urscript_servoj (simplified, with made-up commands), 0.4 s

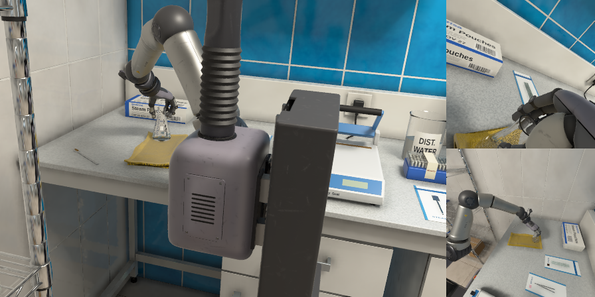R joints 151 10 -40 97 135 44 -59, 384 -540 93, 17 -24 -96, -56 -82 10, 31, tips 13 18 104, 18 61 105, 3 62 106, -10 62 102. Torso joints 689. Camera -132 692 481, 22 -91 -35, -96 -26 6
servoj([2.6287, 0.1717, -0.7051, 1.6967, 2.3546, 0.7765, -1.0285])
rq_move(158)
set_thumb([0.013, 0.018, 0.104])
set_index([0.018, 0.061, 0.105])
set_middle([0.003, 0.062, 0.106])
set_ring([-0.010, 0.062, 0.102])
set_torso([0.689])

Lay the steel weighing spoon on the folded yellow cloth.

servoj([2.6717, 0.1573, -0.7054, 1.7048, 2.3550, 0.8066, -1.0523])
rq_move(130)
set_thumb([0.013, 0.014, 0.104])
set_index([0.018, 0.065, 0.105])
set_middle([0.003, 0.066, 0.106])
set_ring([-0.010, 0.066, 0.102])
